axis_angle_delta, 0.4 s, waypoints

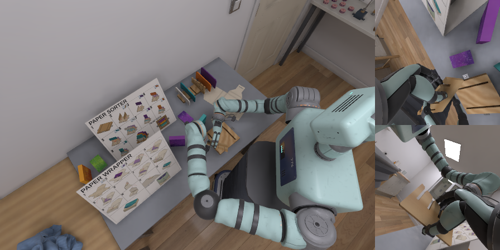R 330 -102 173, 7 71 -70, 10 69 71, 56, tips 12 3 105, 21 73 105, 5 71 105. L 362 -90 181, -46 -56 -69, -5 -76 65, 18, tips 13 -25 105, 20 -55 106, 5 -56 105. Base. Camera 400 288 1107, 8 -45 -89, -98 -18 1

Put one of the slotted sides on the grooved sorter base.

right position: 0.0 0.0 0.0; gripper: 4.1; thumb: 0.1 2.0 -0.1; index: -0.1 -1.2 0.0; middle: 0.0 -0.7 -0.1
left gripper: 0.2; thumb: 0.0 -0.9 0.0; index: 0.0 1.0 0.0; middle: 0.0 0.8 0.0
base: 0.0 0.0 0.0
